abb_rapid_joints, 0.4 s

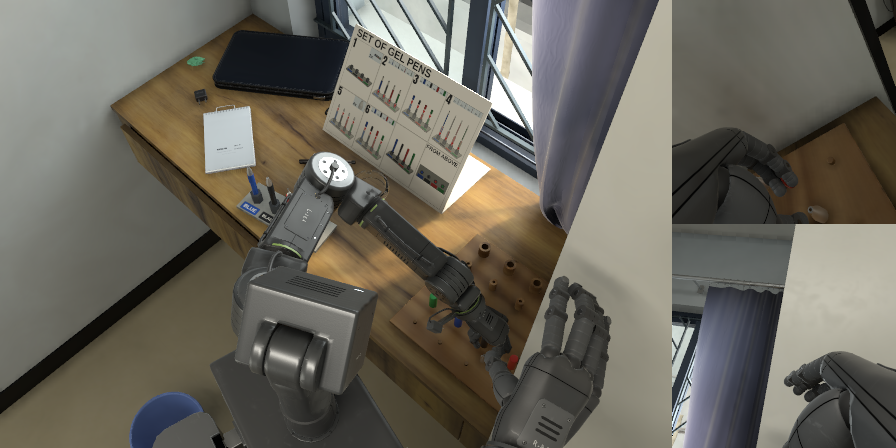R joints 54 143 14 123 -6 22 -153, 237 -123 1640, 53 74 -42, 65 -3 76, 81, tips 13 -10 103, 18 89 104, 3 90 105, -11 90 102, -24 88 86. L joints 74 48 -104 114 57 -35 19, 441 85 949, -1 0 -100, -52 86 0, 21, tips 13 -23 104, 20 -56 105, 5 -57 105, -8 -34 55, -18 -33 50. Torso joints 841. Base. Camera 5 -276 2165, 22 53 -82, 87 -49 -8
T_ROB_R: MoveAbsJ [54.3,143.2,14.2,122.9,-5.9,21.7,-153.3], vmax, fine, tool0;
T_ROB_R: g_MoveTo 80.6;
T_ROB_R: Set_thumb [12.6,-10.4,103.3];
T_ROB_R: Set_index [17.7,89.0,104.3];
T_ROB_R: Set_middle [3.3,89.6,105.3];
T_ROB_R: Set_ring [-10.5,89.9,102.2];
T_ROB_R: Set_little [-23.7,87.9,85.8];
T_ROB_L: MoveAbsJ [74.0,48.4,-104.4,113.6,57.0,-35.0,18.8], vmax, fine, tool0;
T_ROB_L: g_MoveTo 21.5;
T_ROB_L: Set_thumb [12.5,-22.5,104.0];
T_ROB_L: Set_index [20.1,-56.4,105.4];
T_ROB_L: Set_middle [5.4,-56.8,104.8];
T_ROB_L: Set_ring [-8.2,-33.7,55.4];
T_ROB_L: Set_little [-18.3,-32.7,49.7];
Set_torso [841.1];
Set_base [0.0,0.0,0.0];

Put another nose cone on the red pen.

T_ROB_R: MoveAbsJ [54.3,143.2,14.2,122.9,-5.9,21.6,-153.3], vmax, fine, tool0;
T_ROB_R: Set_thumb [12.5,-10.3,103.3];
T_ROB_L: MoveAbsJ [72.0,47.7,-104.4,112.1,55.0,-33.8,19.2], vmax, fine, tool0;
T_ROB_L: g_MoveTo 21.7;
T_ROB_L: Set_thumb [12.4,-22.4,104.0];
T_ROB_L: Set_index [20.2,-55.8,105.3];
T_ROB_L: Set_middle [5.4,-57.2,104.5];
T_ROB_L: Set_ring [-8.2,-33.7,55.6];
T_ROB_L: Set_little [-17.3,-32.4,49.3];
Set_base [0.1,0.0,0.0];
